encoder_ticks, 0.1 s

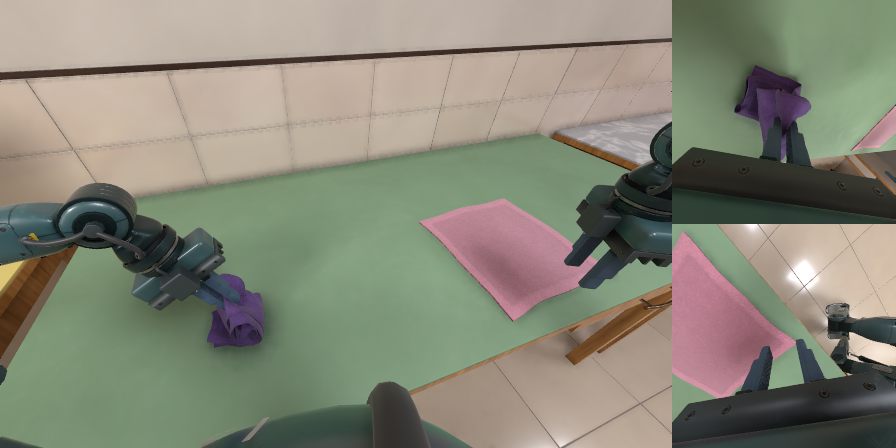R joints 100 63 -92 105 -84 96 -49, 441 -315 954, -1 -1 -100, -100 -1 1, 34. L joints 77 87 -82 137 -84 63 -94, 323 235 899, 15 -41 -90, 60 -69 41, 8. Torso joints 333. Base. Camera 113 15 1270, 75 14 -65, 18 -98 0
3182,2768,998,3238,1090,3135,1487,34,2927,3039,1112,3607,1091,2763,981,8,333,0,0,2048

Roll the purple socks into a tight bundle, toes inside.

3182,2768,998,3238,1089,3135,1487,34,2876,3167,1066,3601,1199,2611,810,4,333,0,0,2048
